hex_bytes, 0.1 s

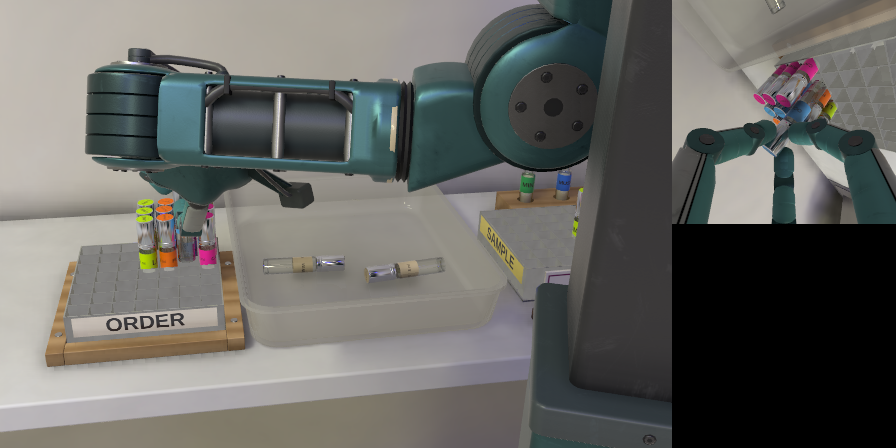R -144 306 710, -30 68 68, -78 24 -58, 15, tips 0 -17 152, 11 7 150, -16 9 152. Base. Camera 427, 0 43 90, 100 -1 0

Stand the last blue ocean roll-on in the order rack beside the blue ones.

8087FA7FE8157EB7F3FFF800800800800800800800800800800800800
